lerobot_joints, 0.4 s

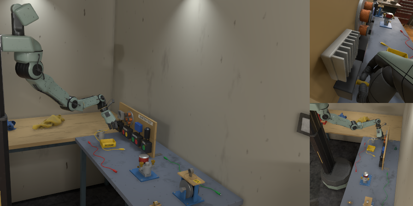R joints -32 45 45 -35 -91 137, 734 250 52, 43 11 -90, -9 -98 -17, 0, tips 18 44 128, 24 67 131, 8 54 75, -13 51 68. Torso joints 655. Base. Camera -209 -1762 830, 52 82 -24, 85 -52 7
{"j1.pos": -32.1, "j2.pos": 44.7, "j3.pos": 45.2, "j4.pos": -35.0, "j5.pos": -91.4, "j6.pos": 137.3, "grip.pos": 0, "thumb_x.pos": 18.1, "thumb_y.pos": 43.8, "thumb_z.pos": 127.7, "index_x.pos": 24.5, "index_y.pos": 66.9, "index_z.pos": 131.5, "middle_x.pos": 8.4, "middle_y.pos": 53.8, "middle_z.pos": 75.3, "ring_x.pos": -13.3, "ring_y.pos": 51.4, "ring_z.pos": 67.7, "t1.pos": 654.9, "forward.pos": 0.0, "left.pos": 0.0, "turn_left.pos": 0.0}

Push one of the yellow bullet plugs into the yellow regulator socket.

{"j1.pos": -32.1, "j2.pos": 44.5, "j3.pos": 45.5, "j4.pos": -35.1, "j5.pos": -91.4, "j6.pos": 137.2, "grip.pos": 0, "thumb_x.pos": 26.0, "thumb_y.pos": 67.1, "thumb_z.pos": 113.6, "index_x.pos": 29.9, "index_y.pos": 43.2, "index_z.pos": 115.0, "middle_x.pos": 8.4, "middle_y.pos": 53.8, "middle_z.pos": 75.2, "ring_x.pos": -13.3, "ring_y.pos": 51.5, "ring_z.pos": 67.7, "t1.pos": 654.7, "forward.pos": 0.3, "left.pos": 0.0, "turn_left.pos": -0.1}
